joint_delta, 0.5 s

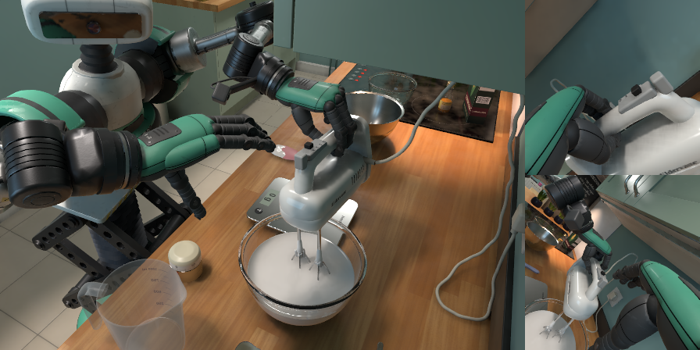R joints 92 91 -51 108 137 -56 -40, 461 -282 321, 43 40 -81, 42 70 57, 96, tips 15 -13 123, 21 106 124, 4 106 125, -13 107 122, -28 104 102. L joints 119 16 -88 96 46 -71 72, 579 -105 273, 52 -9 -85, -81 25 -53, 0, tips 15 -40 121, 22 -53 122, 6 -47 120, -10 -43 55, -22 -42 51. Torso joints 228. Base. Camera 631 -658 632, -25 76 -61, 95 31 0

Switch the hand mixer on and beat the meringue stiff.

R500501500501500500500500t500500500i500499500m501500500l500500501 L512549502570512484516500t504469484i498511495m498519483r500500500l501501501 B500500500
